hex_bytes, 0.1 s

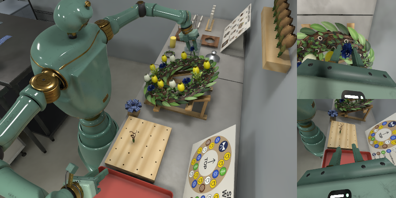R -183 717 286, 40 57 72, 90 -39 -20, 34. L 275 737 1084, 38 91 -18, 74 -42 -53, 33. Base. Camera 971, -1 75 67, 100 1 0

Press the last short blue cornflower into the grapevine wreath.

800800800800800800B1F7FE802824800800800B6D800800800
